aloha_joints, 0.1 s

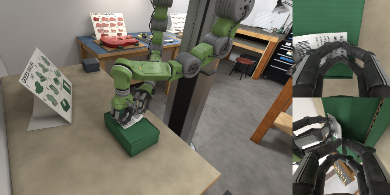R joints -43 -24 12 104 144 43 36, 449 59 108, 77 37 -51, -57 5 -82, 0, tips 19 -4 145, 18 5 145, -18 -1 143, -18 -8 148. L joints -18 8 41 49 41 -121 -126, 540 52 92, 0 0 -100, 100 -9 0, 0, tips 19 5 146, 18 -8 146, -18 -7 146, -18 5 146. Torso joints 801. Base. Camera 886 510 611, -61 -57 -56, -72 68 9
[-0.309, 0.136, 0.722, 0.852, 0.720, -2.110, -2.201, 0.00, 0.019, 0.005, 0.146, 0.018, -0.008, 0.146, -0.018, -0.007, 0.146, -0.018, 0.005, 0.146, -0.753, -0.423, 0.217, 1.816, 2.508, 0.751, 0.623, 0.00, 0.019, -0.004, 0.145, 0.018, 0.005, 0.145, -0.018, -0.001, 0.143, -0.018, -0.008, 0.148, 0.801, 0.000, 0.000, 0.000]

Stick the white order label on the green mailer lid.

[-0.309, 0.150, 0.689, 0.842, 0.698, -2.071, -2.221, 0.00, 0.019, -0.001, 0.143, 0.018, 0.001, 0.142, -0.018, 0.001, 0.142, -0.018, -0.001, 0.142, -0.750, -0.419, 0.218, 1.812, 2.513, 0.755, 0.613, 0.00, 0.019, 0.024, 0.126, 0.015, -0.035, 0.111, -0.018, -0.036, 0.113, -0.018, 0.038, 0.110, 0.800, 0.000, 0.000, 0.000]
